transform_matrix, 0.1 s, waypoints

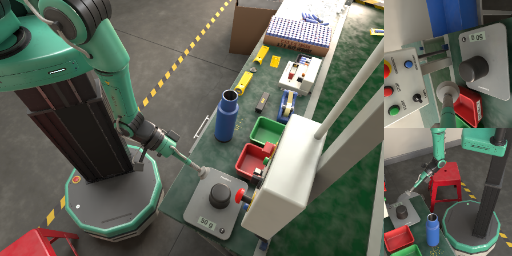R 388 417 190, 51 64 -57, -47 -35 -81, 40. Camera 687 294 908, -54 15 -83, 29 96 -1
matrix: 0.720 -0.472 0.509 0.388 -0.682 -0.346 0.644 0.417 -0.128 -0.811 -0.571 0.190; gripper: 0.040

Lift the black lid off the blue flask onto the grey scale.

done
